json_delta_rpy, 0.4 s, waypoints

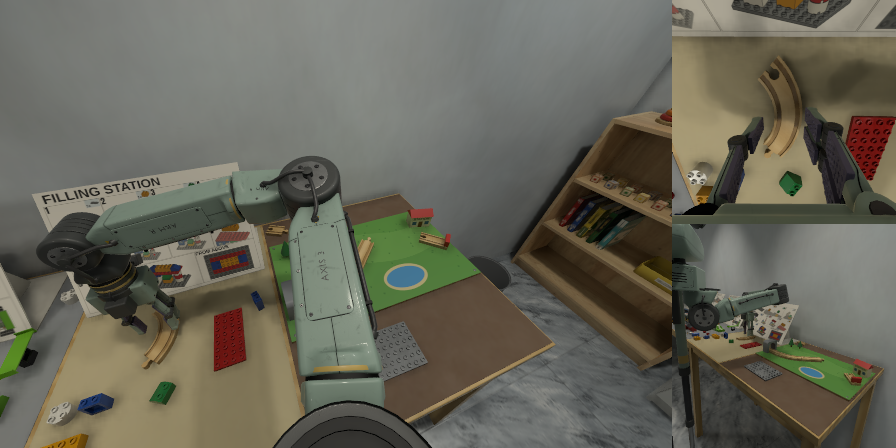R 440 440 47, -1 0 -100, 49 -87 0, 52. Base. Camera 240 13 555, 75 11 -65, 15 -99 0

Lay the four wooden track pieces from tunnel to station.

{"arm": {"position": {"x": 6.2, "y": -2.7, "z": -26.4}, "rotation": {"roll": 0.1, "pitch": -0.5, "yaw": 0.5}}, "base": {"forward": -0.1, "left": -0.3, "turn_left": 0.0}}
